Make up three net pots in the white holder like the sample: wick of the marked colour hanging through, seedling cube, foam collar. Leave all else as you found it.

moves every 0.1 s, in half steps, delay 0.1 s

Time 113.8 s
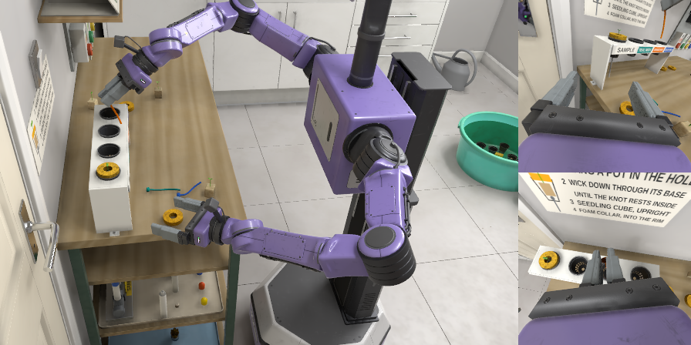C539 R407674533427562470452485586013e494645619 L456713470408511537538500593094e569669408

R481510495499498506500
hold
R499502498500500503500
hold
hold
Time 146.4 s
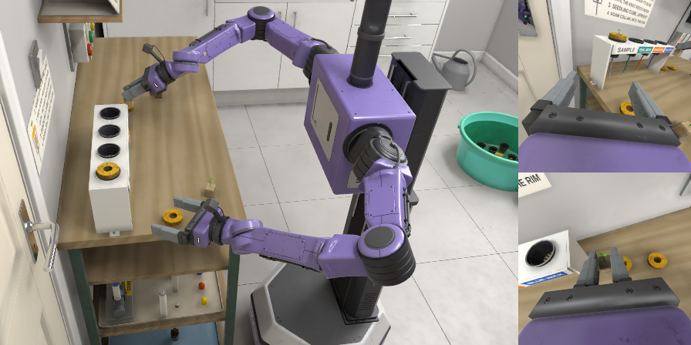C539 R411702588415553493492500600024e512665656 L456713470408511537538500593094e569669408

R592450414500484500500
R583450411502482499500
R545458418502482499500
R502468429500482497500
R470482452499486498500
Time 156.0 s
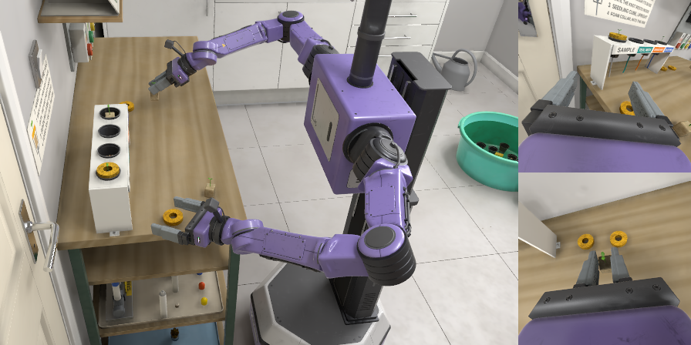C539 R424714617420559488485500599025e538672670 L456713470408511537538500593094e569669408

R506458367e424482471
R508458369500496500500e422480463
R508458369
R508460369
R508458369500498500500
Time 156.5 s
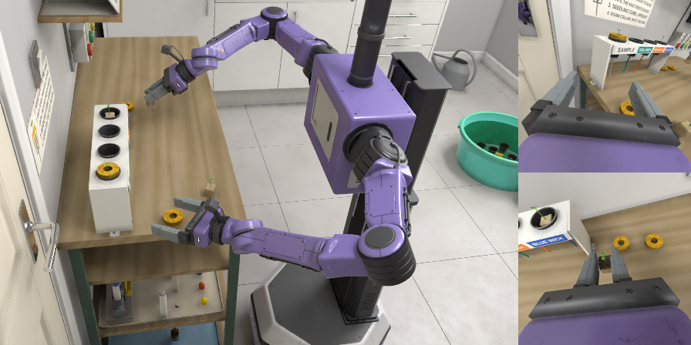C539 R425706591420559487484500599025e522668664 L456713470408511537538500593094e569669408

R508458369500498500500
R508456369500496500500
R508458369
R506458370
R507462377500498500500
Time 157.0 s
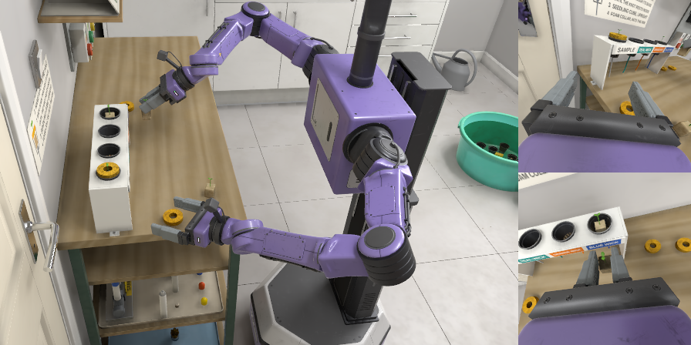C539 R428696561421559485482500598025e505659648 L456713470408511537538500593094e569669408

R507466390
R505472414
R505480439500498500500
R502488468
hold
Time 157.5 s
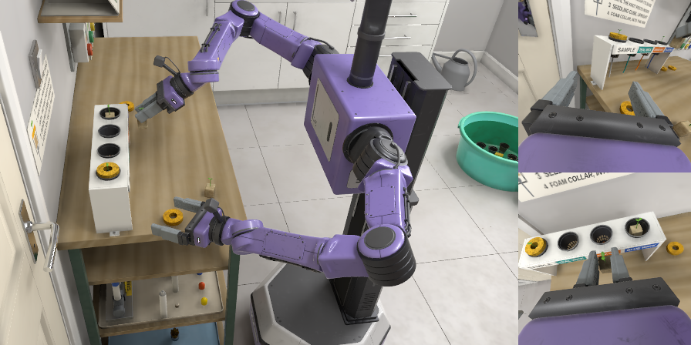C539 R429690541421559485481500598025e495652631 L456713470408511537538500593094e569669408

hold
hold
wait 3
R488500497
R473498496
R447496491
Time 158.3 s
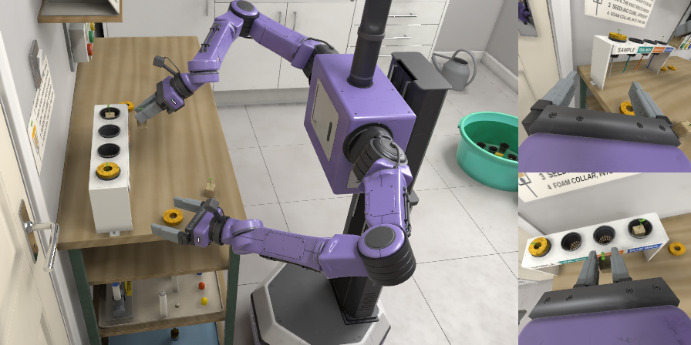C539 R429689540421559484481500598025e495652629 L456713470408511537538500593094e569669408

R426494487
R408494484
R405496484
R423514487
R450532491
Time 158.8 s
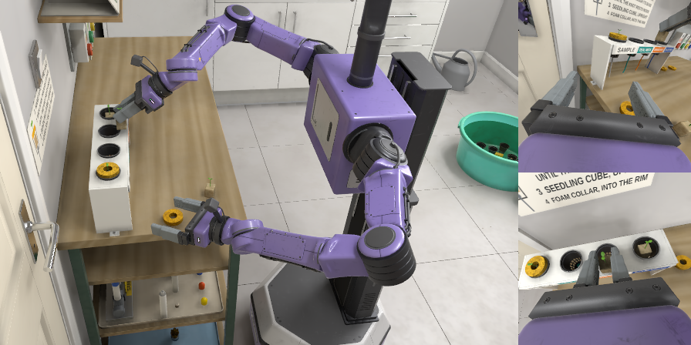C539 R414689537421560485481500598025e491654622 L456713470408511537538500593094e569669408

R475544497
R490544500
R498538501
R500530500
R500518500
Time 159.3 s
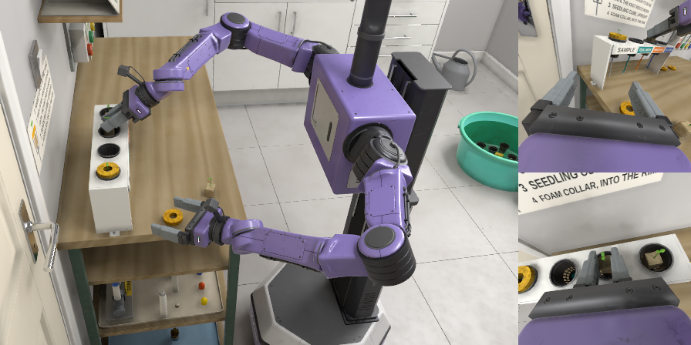C539 R407696536421559485481500598025e489658618 L456713470408511537538500593094e569669408

hold
hold
hold
R500500500500500500503
hold
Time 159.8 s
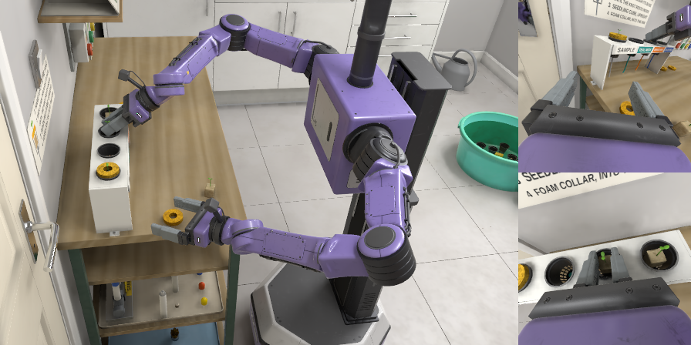C539 R407699536421559484481500598025e489659618 L456713470408511537538500593094e569669408

R500498500
R500486500
R503470500e502496503
R511452501498496501500e506486511
R524446501500490500500e512484524
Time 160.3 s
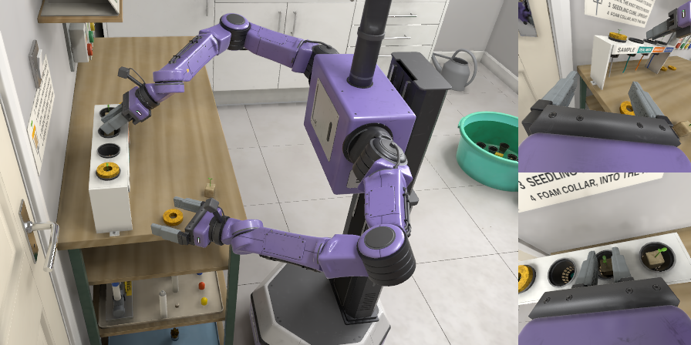C539 R407696536421559484481500598028e489659618 L456713470408511537538500593094e569669408

R551458503500478500500
R578484502502466499500
R596512495502458499500
R602528487502454499503
R602540477502452499500
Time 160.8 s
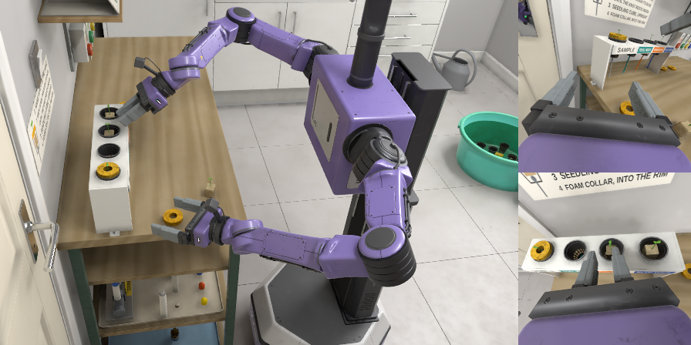C539 R420691536426559469461499592029e493657629 L456713470408511537538500593094e569670408

R603546472502452499500
R602550467502452496500
R602550467502452496505
R602552467502452496500
R603554469500452497500
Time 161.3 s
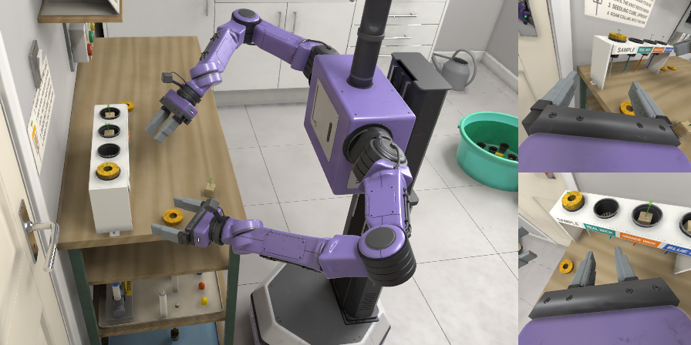C539 R440699531439561449435499576036e498662639 L456713470408511537538500593094e569669408

R603554469500452497500
R604552470502452499504
R604552470502452499500
R603550472502452499508
R596548472500456497500e501518504
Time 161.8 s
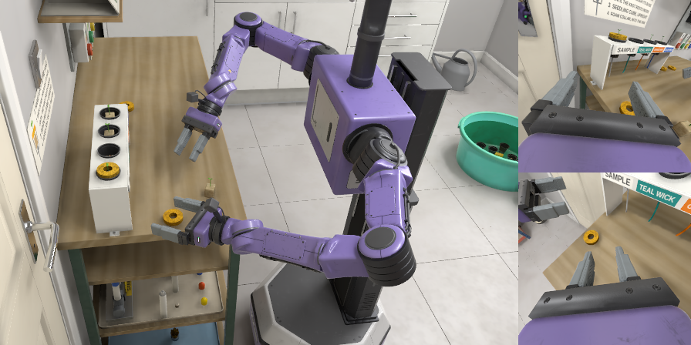C539 R462710525461562432413499549040e500667644 L456713470408511537538500593094e569669408

R585542475500460497500e498516501
R567534482500468497500e498516497
R547524488502478499500
R528512493
R513504497500494500500
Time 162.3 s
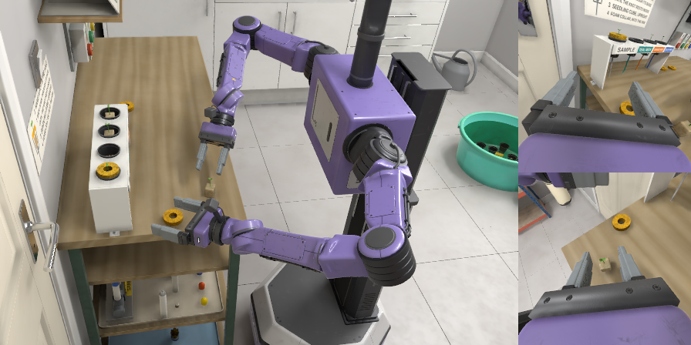C539 R479719520482563424403500523048e500670644 L456713470408511537538500593094e569669408

hold
hold
hold
hold
hold
R499510496500498500497
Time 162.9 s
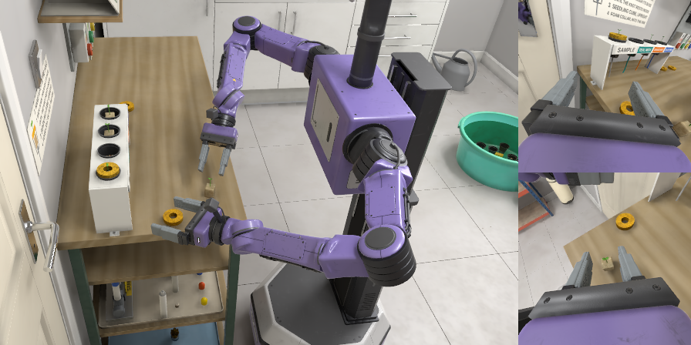C539 R480719520483563424402500521048e500670644 L456713470408511537538500593094e569670408

R498524491500494500500
R499542486502492499500
R498552484502490499489
R498550488
R498540494
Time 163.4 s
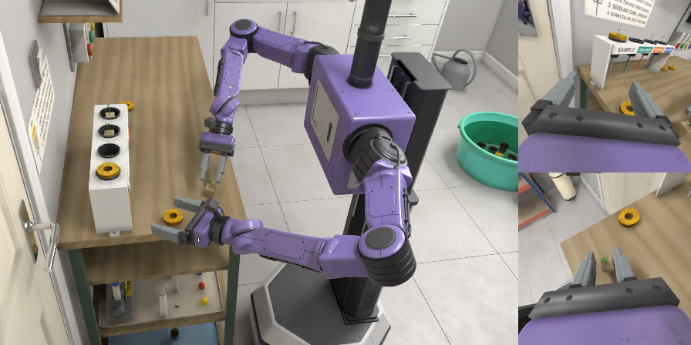C539 R480726518487563424401500516034e498672641 L456713470408511537538500593094e569670408

R502524499
hold
hold
R500500500500500500493
hold
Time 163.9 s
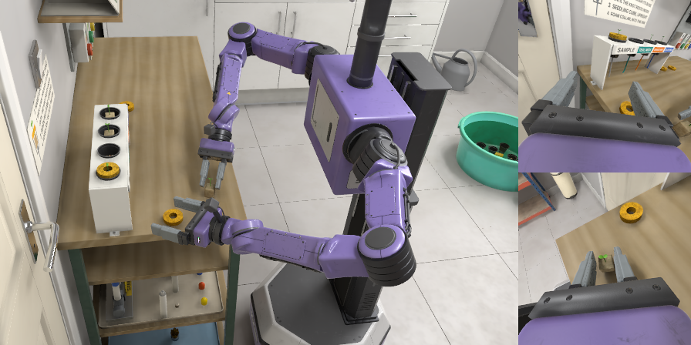C539 R480730517488563424401500516033e497674640 L456713470408511537538500593094e569669408

hold
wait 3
R500500500500500500497
hold
hold
hold
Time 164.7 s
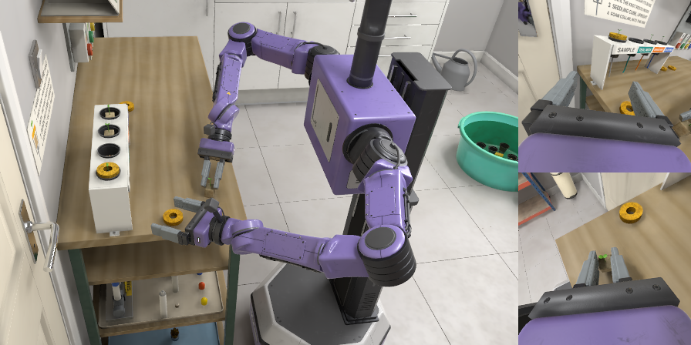C539 R480730517488563424401500516025e497674640 L456713470408511537538500593094e569670408

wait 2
R500488500
R497474500
R484452502500508500500
R465440505500518500500
R444434506500530500500
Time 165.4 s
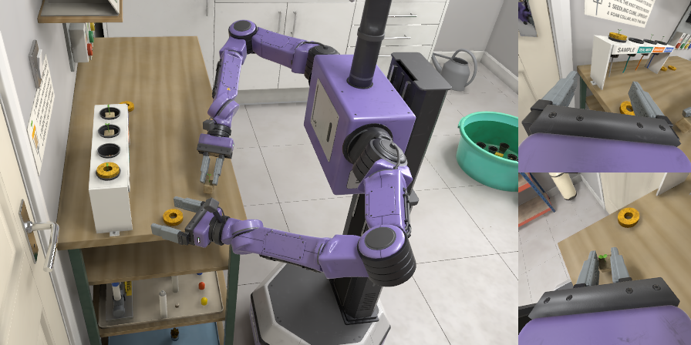C539 R479727518487563424401500516024e498672640 L456713470408511537538500593094e569670408

R426436510498538501500
R418438512498542501500
R413438513500544500500
R413438513500546500500
R413436513500546500500
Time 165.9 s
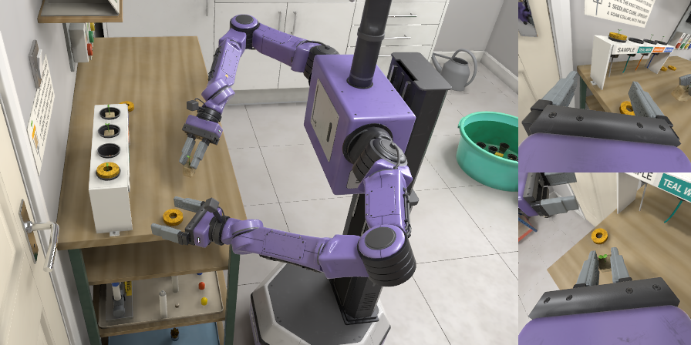C539 R463712520466563430410500544024e498667640 L456713470408511537538500593094e569670408

R414438515500546500500
R414438515500544500500
R416438516498544501500e485474466
R417440515501544502500e484476464
R424442514501542502500e486472463
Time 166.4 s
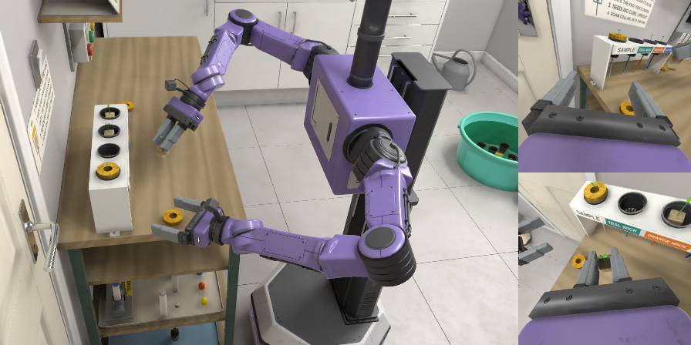C539 R446700522447563444427500569024e495661634 L456713470408511537538500593094e569669408

R432450514500538500500
R448460511498528501500
R465472507498520501500
R481484505
hold
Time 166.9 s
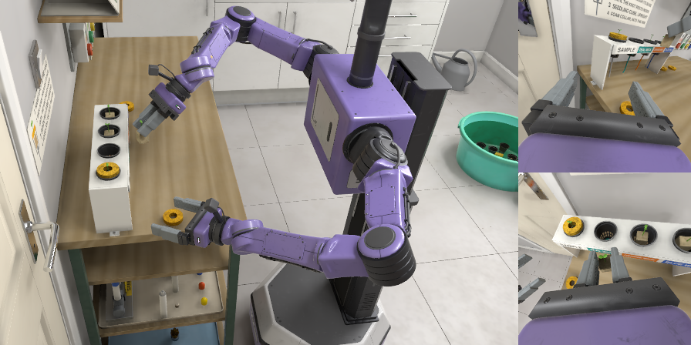C539 R433690524434563458447501585024e493656628 L456713470408511537538500593094e569669408

hold
hold
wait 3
R489500496
R474498487
R453496473
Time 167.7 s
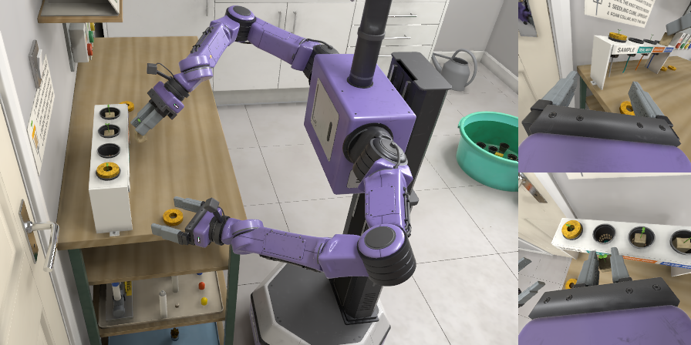C539 R431689524433563460448500586024e493655627 L456713470408511537538500593094e569669408

R436494461
R421494456
R417496454
R434514463
R457532475
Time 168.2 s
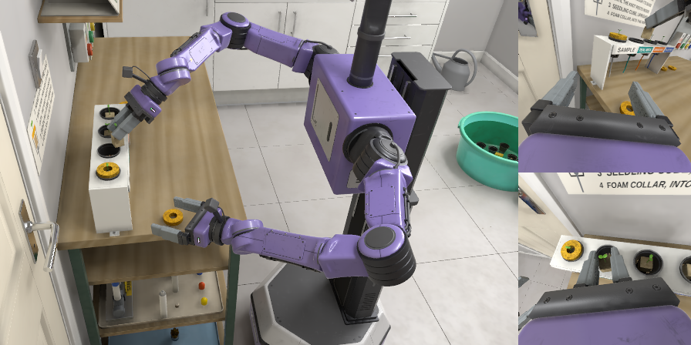C539 R416689516434563460448500586024e489656615 L456713470408511537538500593094e569669408

R478542489
R490544497
R497536500
R502532499
R502518499
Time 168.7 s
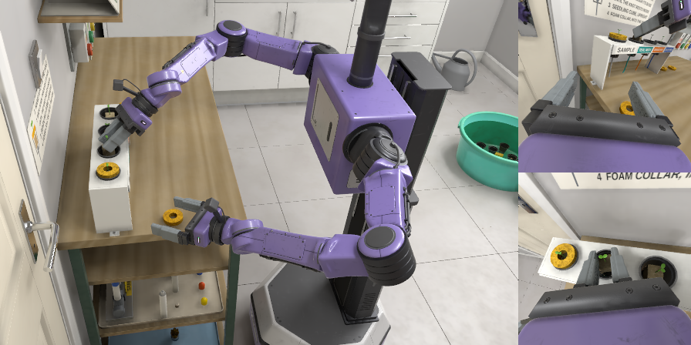C539 R412697513433563460448500586024e487661610 L456713470408511537538500593094e569669408

hold
hold
hold
R500500500502500499503
hold
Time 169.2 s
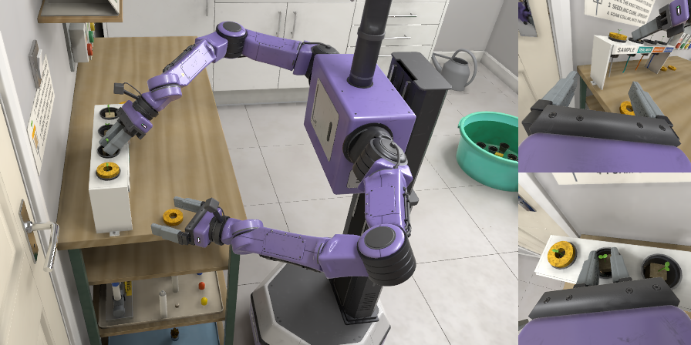C539 R412699513433563459448500586025e487662610 L456713470408511537538500593094e569669408

R500498500
R500488500
R501472502
R510454503498502501500
R521444507498504501500
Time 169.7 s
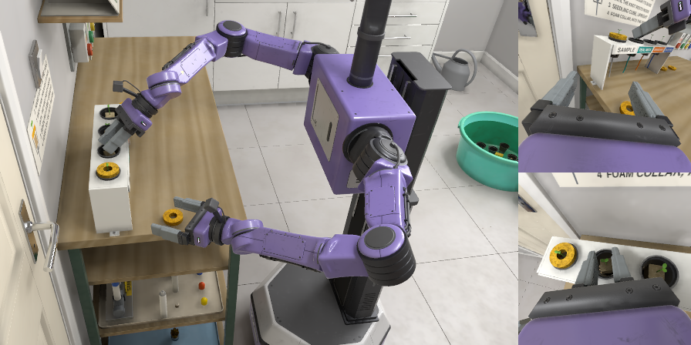C539 R412696513434563460448500586027e487661610 L456713470408511537538500593094e569669408

R546456525500508503500
R564476551500510503500
R556498586500512503500
R533508612498514501505
R508512629498514501500
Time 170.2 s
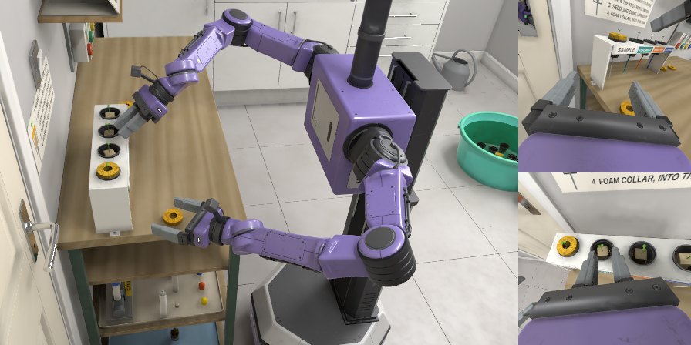C539 R422690523430561464454500589027e490655619 L456713470408511537538500593094e569669408

R494514633500514500508
R488514635501514502500
R485512635501514502504
R485512635500514503500e553526583
R485512635500514503504e557528578
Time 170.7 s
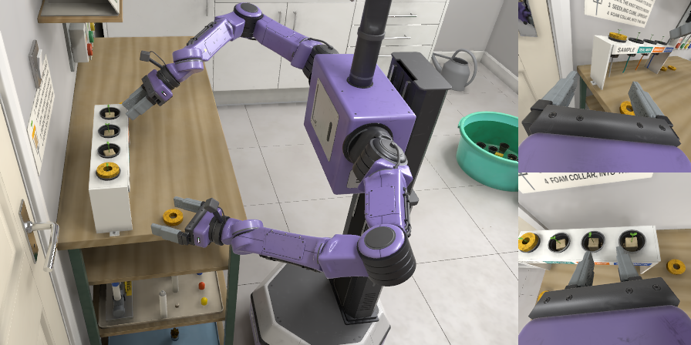C539 R420692551426560471463500593042e499657639 L456713470408511537538500593094e569669408

R485514635500514503500
R485512635500514503504
R486512634498514501500
R485514632498514501504
R480526629500514503500
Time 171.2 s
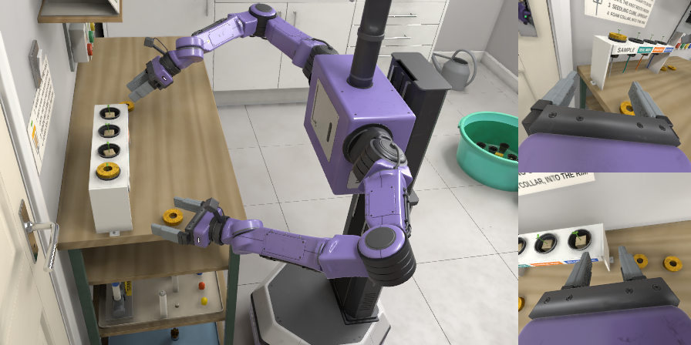C539 R416695579422558478473500596054e511663655 L456713470408511537538500593094e569669408

R471540621500514503504
R460564594500516503500
R449584564500516503515
R447594530500514503500
R448590508500512503500
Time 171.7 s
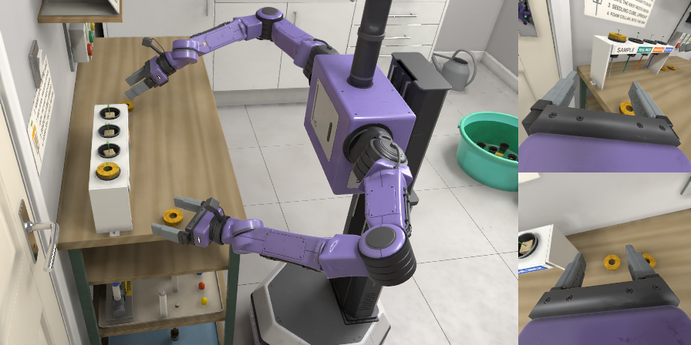C539 R408706600419557486483500599073e518667661 L456712470408511537538500593094e569669408

R461572496500510503500
R472552494
R486528496
hold
R499502498
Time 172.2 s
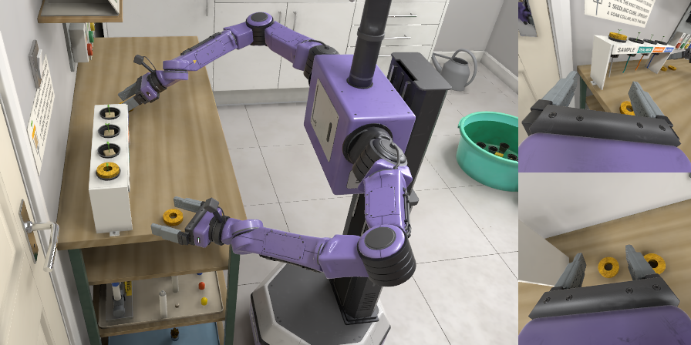C539 R401719600418556490488500599073e511671656 L456713470408511537538500593094e569669408

hold
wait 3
R497508500
R494520499500500500497
R490540497
R488554497
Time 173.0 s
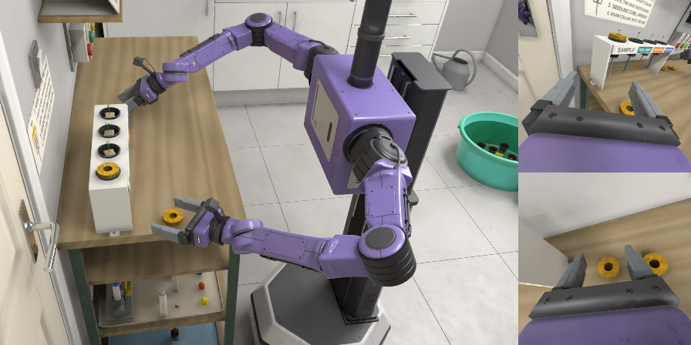C539 R400721600418556490488500599070e511671655 L456713470408511537538500593094e569669408

R486560498e483528485 Le499500498
R489558499500500500491
R493548501
R497536500
R500520500
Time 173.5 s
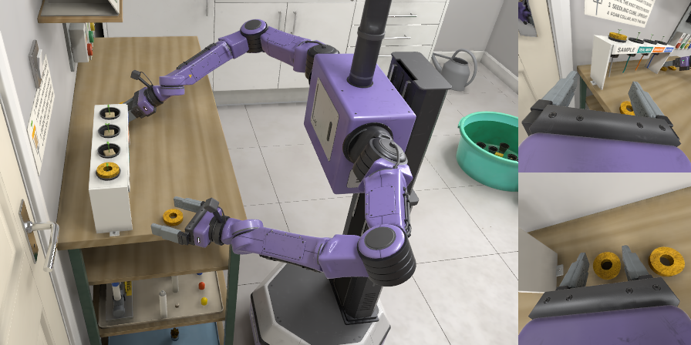C539 R398733600418556490488500599061e508676652 L456713470408511537538500593094e569669408

hold
R500502500
R500500500500500500493
hold
hold
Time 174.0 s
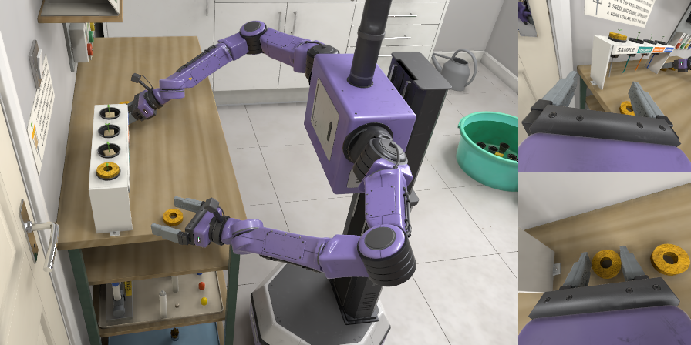C539 R398735599418556490488500599054e507677652 L456713470408511537538500593094e569669408

hold
hold
hold
R500500500500500500497
R500500500500500500497
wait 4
R500488500
R504474502
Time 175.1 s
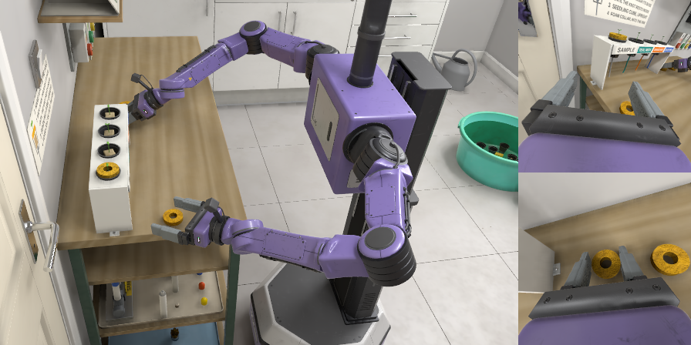C539 R398735599418556490488500599051e507677652 L456713470408511537538500593094e569669408

R521456504
R546446507500498500500
R576442511500496500500
R597444512500494500500
R603438497500492500500
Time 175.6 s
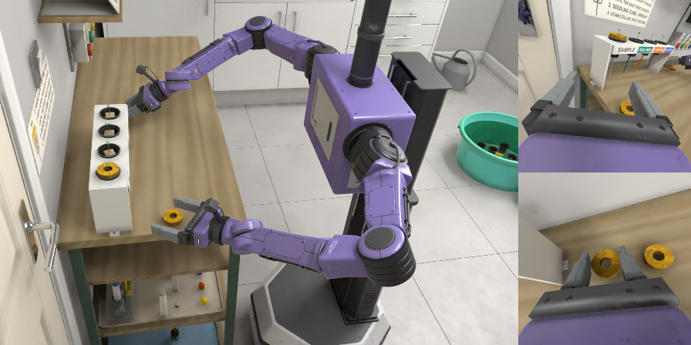C539 R402727600418556490488500599051e513673657 L456713470408511537538500593094e569669408

R594430474500490500500
R570420444500490500500
R546418420502492499500
R525416406502492499500
R513418398502492499500
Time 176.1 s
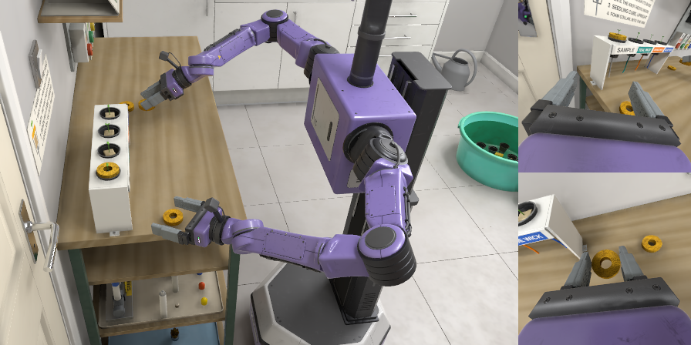C539 R422711595418556485482500598051e523670664 L456712470408511537538500593094e569669408

R507420397499492498500
R505420397500492500500e441470455
R504426405500494500500
R504434415500494500500
R503450433
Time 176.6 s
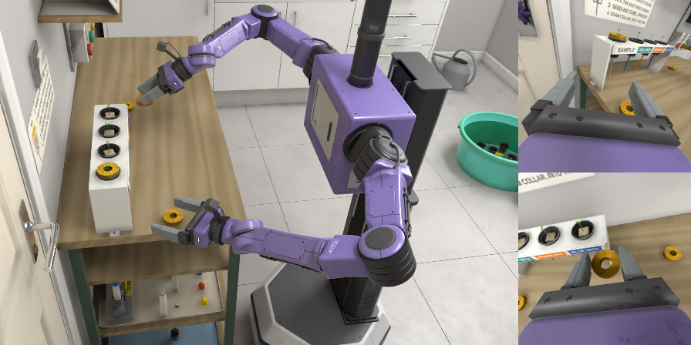C539 R424694573420556481476500597051e512664656 L456713470408511537538500593094e569670408

R502462455498496501500
R501480476
R500490490500498500500
R500498497
hold
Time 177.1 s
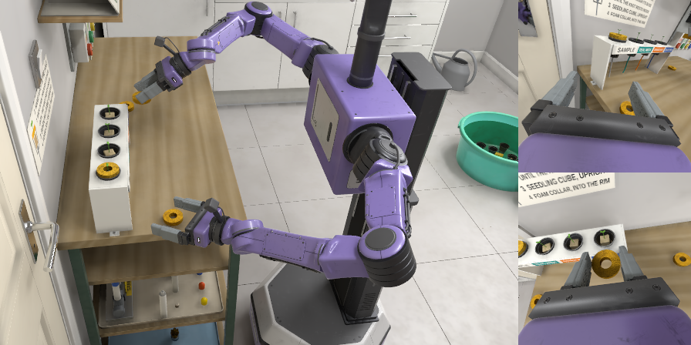C539 R425687564420556479474500597051e507660650 L456713470408511537538500593094e569670407

hold
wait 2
R489500499
R475498494
R450498486
R431496481
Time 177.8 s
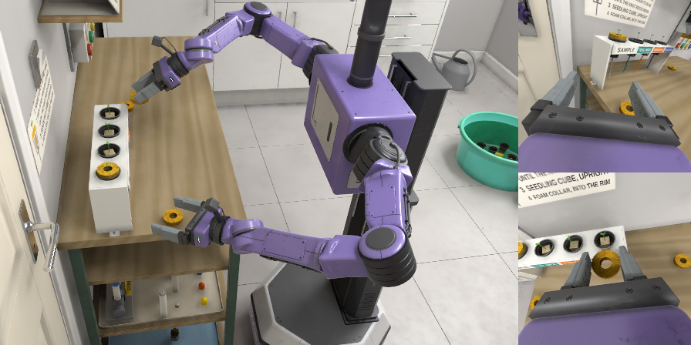C539 R422687563420556479474500597051e506659649 L456713470408511537538500593094e569670407

R413494477
R407496477
R421508481
R440522486
R465532492
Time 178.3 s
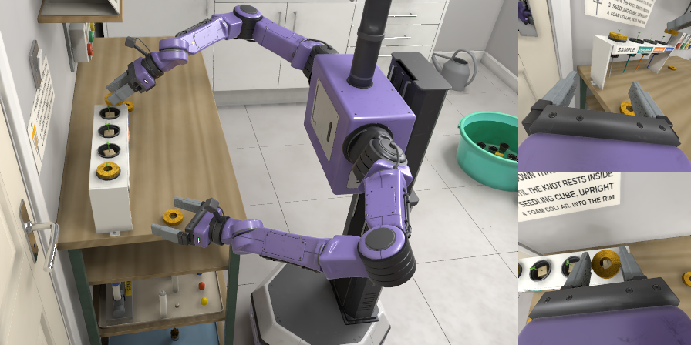C539 R405687558420557479474500597051e498659639 L456713470408511537538500593094e569670407

R485538497
R497536500
R503532500
R503524500
R501518502
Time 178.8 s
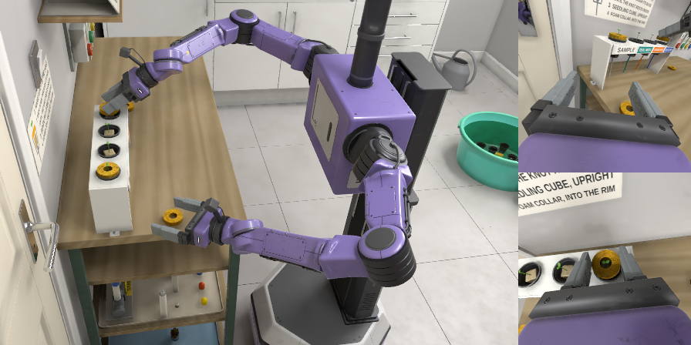C539 R402694558420556478474500596051e496662637 L456713470408511537538500593094e569670407

R501514502
R501512502
hold
R500506500
hold
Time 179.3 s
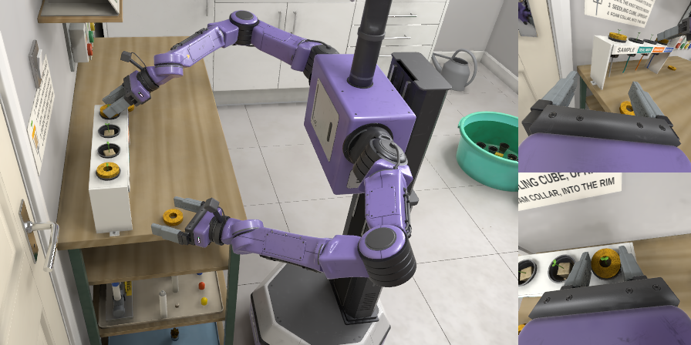C539 R403697558420556479474500597051e496663637 L456713470408511537538500593094e569670407

hold
hold
R500500500500500500509
hold
hold
hold
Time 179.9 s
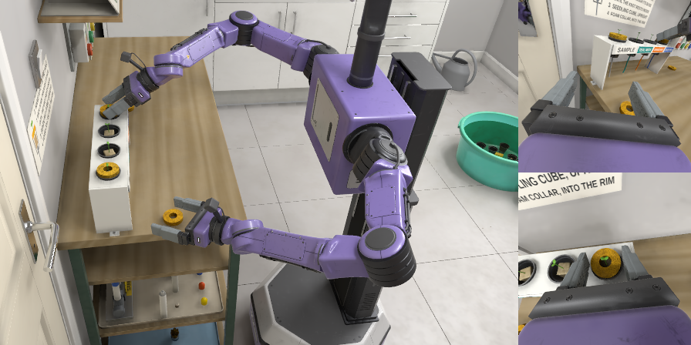C539 R403697558420556479474500597060e496663637 L456713470408511537538500593094e569670407

R500498500
R500492500
R500484500
R500480500
R500480500
R500486500
hold
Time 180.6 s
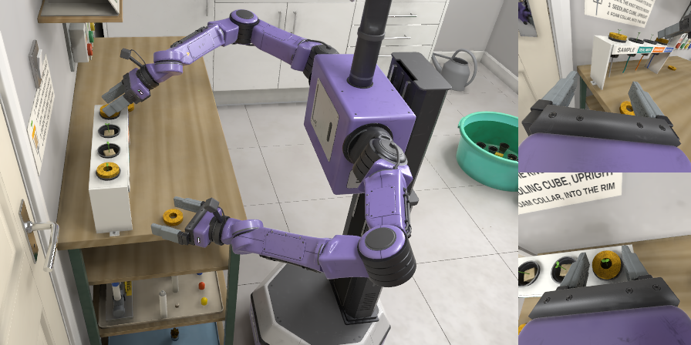C539 R403694558420556478474500596060e496662637 L456713470408511537538500593094e569670407

hold
R500498500500500500479
hold
hold
hold
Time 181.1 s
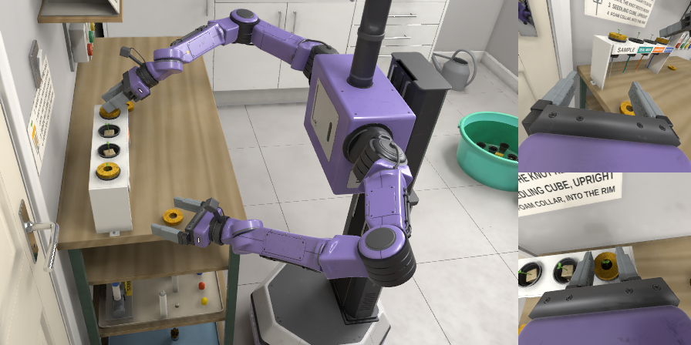C539 R403693558420556479474500597040e496661637 L456713470408511537538500593094e569670407

R500502500
R500506500
R501512502
R501514502
R501516502
R500516500
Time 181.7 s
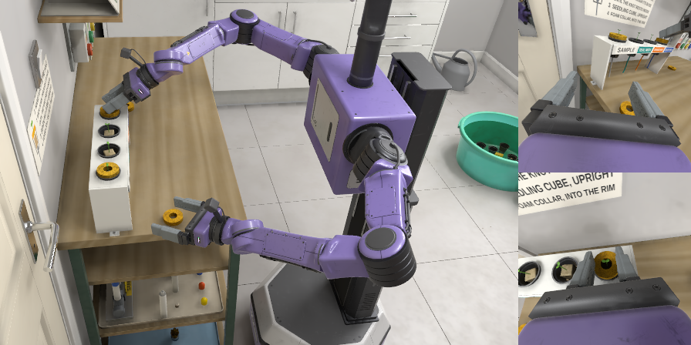C539 R403694558420556478474500596039e496662637 L456712470408511537538500593094e569670407

hold
hold
hold
hold
R498494501
